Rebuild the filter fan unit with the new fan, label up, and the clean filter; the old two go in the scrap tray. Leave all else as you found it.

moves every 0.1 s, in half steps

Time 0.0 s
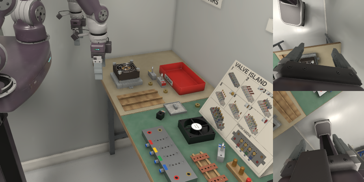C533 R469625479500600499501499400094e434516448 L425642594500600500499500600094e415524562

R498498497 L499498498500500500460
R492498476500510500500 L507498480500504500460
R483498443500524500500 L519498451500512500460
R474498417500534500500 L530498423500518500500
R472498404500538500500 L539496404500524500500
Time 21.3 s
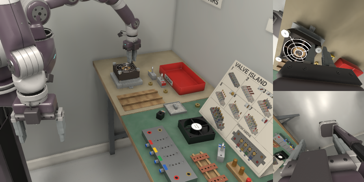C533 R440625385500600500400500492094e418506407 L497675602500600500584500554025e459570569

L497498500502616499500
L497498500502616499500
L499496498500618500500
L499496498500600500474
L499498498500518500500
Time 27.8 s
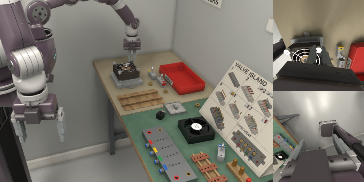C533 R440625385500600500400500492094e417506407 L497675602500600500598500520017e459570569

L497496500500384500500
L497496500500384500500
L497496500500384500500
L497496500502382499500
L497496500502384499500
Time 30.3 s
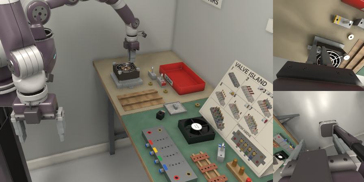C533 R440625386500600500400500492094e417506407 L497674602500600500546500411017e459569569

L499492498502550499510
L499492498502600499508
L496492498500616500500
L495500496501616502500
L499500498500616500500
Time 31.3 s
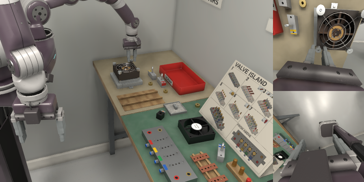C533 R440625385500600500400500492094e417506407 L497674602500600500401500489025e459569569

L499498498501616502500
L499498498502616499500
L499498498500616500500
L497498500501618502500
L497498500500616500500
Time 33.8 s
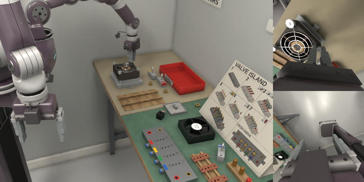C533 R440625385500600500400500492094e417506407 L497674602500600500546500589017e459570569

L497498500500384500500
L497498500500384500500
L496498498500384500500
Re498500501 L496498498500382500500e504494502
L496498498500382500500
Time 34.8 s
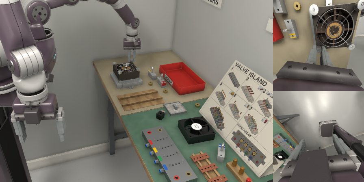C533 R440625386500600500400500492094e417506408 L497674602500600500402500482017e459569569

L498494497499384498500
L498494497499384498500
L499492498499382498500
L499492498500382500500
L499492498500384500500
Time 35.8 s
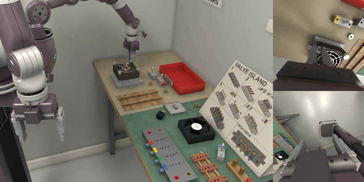C533 R440625386500600500400500492094e417506408 L497674602500600500545500411017e459569569

L499492498502500499500
hold
hold
L499492498500550500510
L499492498500600500509
L496496498500616500500
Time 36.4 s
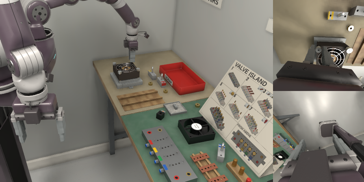C533 R440625386500600500400500492094e417506408 L497673602500600500510500400026e459568569

L496500498500616500500
L499500498500616500500
L499500498500616500500
L496500498500616500500
L496498498500618500500
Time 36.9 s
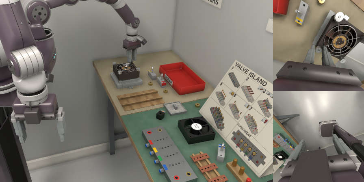C533 R440625386500600500400500492094e417506407 L497674602500600500415500447026e459569569

L498498497500616500500
L499498498500616500500
L499498498500616500500
L497498500500616500500
L497498500500616500500
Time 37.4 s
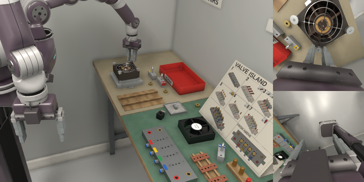C533 R440625385500600500400500492094e417506408 L497674602500600500415500553026e459569569

L496498498500616500500
L496498498500616500500
L499498498503616500500
L499498498503616500500
L499498498500616500500
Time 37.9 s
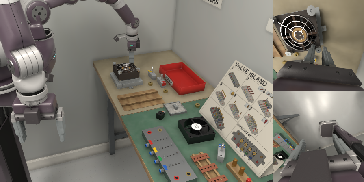C533 R440625385500600500400500492094e417506408 L497674602500600500510500599026e459569569

L497498500500618500500
L497498500500616500500
L499498498500616500500
L499498498502616499500
L499498498502618499500
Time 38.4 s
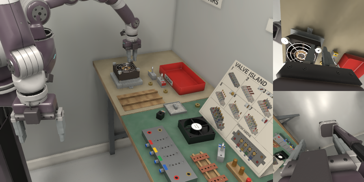C533 R440625385500600500400500492094e417506408 L497674602500600500594500535026e459569569

L499498498502618499500
L496498498500616500500
L497498500501598502473
L497498500500518500500
L499498498500430500500
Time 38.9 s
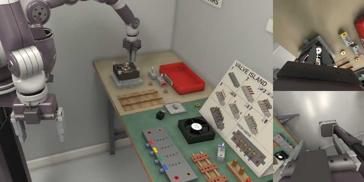C533 R440625385500600500400500492094e417506408 L497674602500600500590500457018e459570569

L499498498500390500500
L499498498502382499500
L497498500500382500500
L497498500499384498500
L497498500499384498500
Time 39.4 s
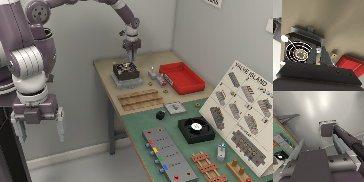C533 R440625385500600500400500492094e417506408 L497674602500600500580500560017e459570569

Re498500501 L497498500500384500500e504494502
L497498500500382500500
L499498498500384500500
L499498498500384500500
L499498498499384498500
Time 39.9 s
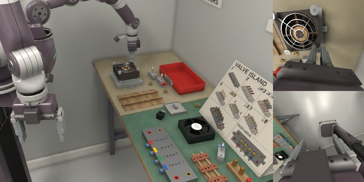C533 R440625385500600500400500492094e417506408 L497674602500600500481500598017e459569569

L497498500499384498500
L497498500500384500500
L497496500500384500500
L499496498499384498500
L499496498499382498500
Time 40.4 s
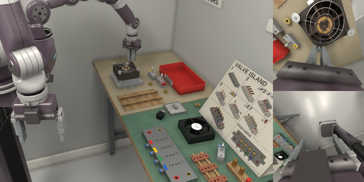C533 R440625385500600500400500492094e417506408 L497674602500600500404500526017e459569569

L499496498500384500500
L499494498500384500500
L499494498500384497500
L499494498502384499500
L499492498500382500500
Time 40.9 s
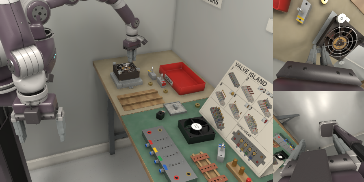C533 R440625386500600500400500492094e417506408 L497674602500600500434500425017e459569569

L499492498499384498500
L497496500502384499500
L497498500500382500500
L498498497500392500500
L498498497500434500500
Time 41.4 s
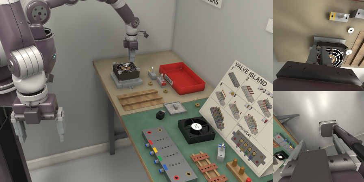C533 R440625385500600500400500492094e417506408 L497673602500600500536500407017e459568569

L499496498500478500500
hold
hold
L497484500
L499470496502508499500
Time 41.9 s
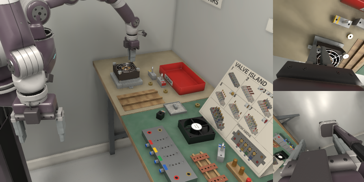C533 R440625386500600500400500492094e417506408 L497672602500600500545500411017e459567569

L510470473500548500500
L520478450500592500500
L527488438500612500500
L527494435500614500500
L528496437500614500500
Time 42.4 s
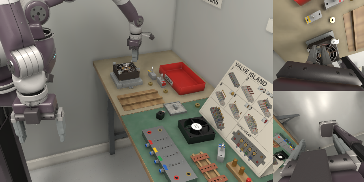C533 R440625385500600500400500492094e417506408 L503668590500600501467501406017e463561561

L528498437500614500500
L527498435498612501500
L529498434500614500500
L530498436500614500500
L528498437500614500500
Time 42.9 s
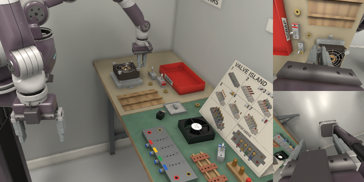C533 R440625385500600500400500492094e417506408 L512668572500600501401500486017e468560551

L528498437500614500500
L528498437500614500500
L528498437500614500500
L528500437498614501500
L527510438498614501500
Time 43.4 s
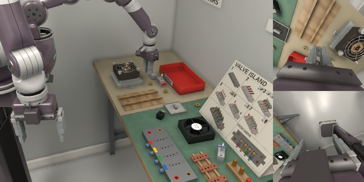C533 R440625385500600500400500492094e417506408 L520668555500600500443500582017e473562540

L526522441500616500500
L522536449500614500500
L518546460499614498500
L509556476499614498500
L505564489500614497500
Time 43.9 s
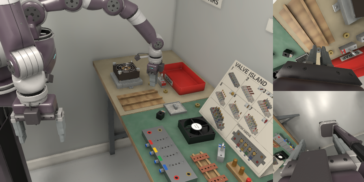C533 R440625385500600500400500492094e417506408 L526679542499600500547501588017e477574533

L499566498500612497500
Re508494491 L498564501502604499500e500536500
L498552501502564499500
L496540501500526500500
L497520502
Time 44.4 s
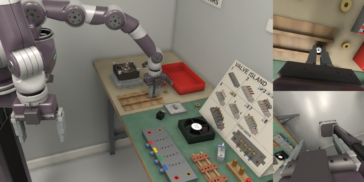C533 R440625385500600500400500492094e418505407 L526695542499600500594501535017e478588533

L497508502
hold
L496504501500500500512
hold
hold
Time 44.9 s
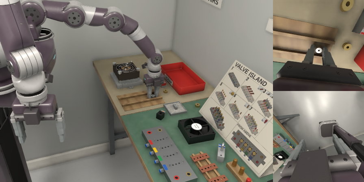C533 R440625385500600500400500492094e418506407 L526696542500600500594500535029e478590533

L498498501
hold
hold
hold
hold
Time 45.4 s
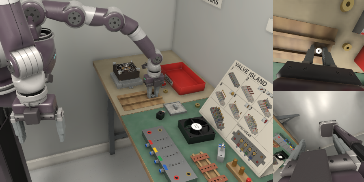C533 R440625385500600500400500492094e418505407 L526696542500600500594500535029e478590533

hold
hold
L498498501
hold
L498498501
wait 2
L498490501
L498476501500502500500
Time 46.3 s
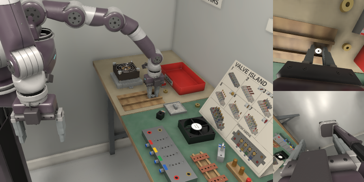C533 R440625385500600500400500492094e418505407 L526695542500600500594500535029e478589533

L497450500500512500500
L496424501500524500500
L485406506500538500500
L469402515500550500500
L442422533501554502500
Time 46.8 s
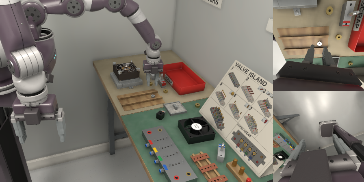C533 R440625385500600500400500492094e418505407 L523675544501600500600499508029e477566534

L420448546500554503500
L406474554500554503500
L401490558501554502500
L398498557501554502500
L398500557500554503500
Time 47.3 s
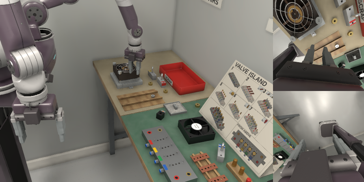C533 R440625385500600500400500492094e418506407 L499668558501600500591499458029e469549546

L401508555500554503500
L410516549501550502500
L444526531501530502500
L478532511
L496522501500502500500
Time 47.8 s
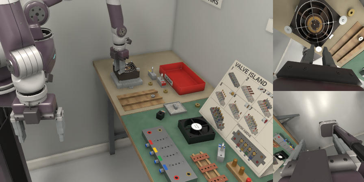C533 R440625386500600500400500492094e418506407 L481674568500600500572500430029e463550557

L499508498500500500470
hold
hold
hold
hold
hold
